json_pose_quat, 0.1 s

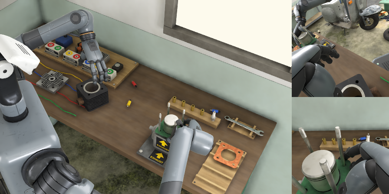R 579 -55 98, -33 58 -74, 92 39 -10, 62, tips 17 -7 124, 28 98 125, 6 45 64, -14 43 56. L 387 335 167, -20 -4 -98, -13 99 -2, 96, tips 17 23 117, 30 -116 117, 6 -118 118, -19 -117 115. Base. Camera 13 -780 1219, 35 60 -72, 87 -48 2
{"right": {"position": [0.579, -0.055, 0.098], "rotation": [0.321, -0.531, -0.768, -0.158], "gripper": 0.062, "thumb": [0.017, -0.007, 0.124], "index": [0.028, 0.098, 0.125], "middle": [0.006, 0.045, 0.064], "ring": [-0.014, 0.043, 0.056]}, "left": {"position": [0.387, 0.335, 0.167], "rotation": [0.104, 0.064, -0.992, 0.015], "gripper": 0.096, "thumb": [0.017, 0.023, 0.117], "index": [0.030, -0.116, 0.117], "middle": [0.006, -0.118, 0.118], "ring": [-0.019, -0.117, 0.115]}, "base": [0.000, 0.000, 0.000]}

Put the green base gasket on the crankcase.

{"right": {"position": [0.578, -0.055, 0.097], "rotation": [0.321, -0.532, -0.768, -0.156], "gripper": 0.052, "thumb": [0.017, -0.003, 0.125], "index": [0.028, 0.094, 0.126], "ring": [-0.013, 0.043, 0.056]}, "left": {"index": [0.031, -0.116, 0.117], "ring": [-0.019, -0.118, 0.115]}}
